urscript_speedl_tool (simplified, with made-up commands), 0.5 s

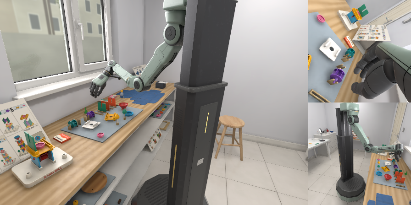R -428 407 1221, -36 93 4, -36 -10 -93, 21, tips 19 36 149, 31 76 150, 8 76 149, -13 48 80. Base. Camera 595, 1 35 94, 100 -4 0

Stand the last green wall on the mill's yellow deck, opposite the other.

speedl(in_tool([0.007, -0.145, 0.099, -0.01, -0.04, -0.03]), a=5)
rq_move(207)
set_thumb([0.000, 0.000, 0.000])
set_index([0.000, 0.000, 0.000])
set_middle([0.000, 0.000, 0.000])
set_ring([0.000, 0.000, 0.000])
set_base([0.000, 0.000, 0.000])
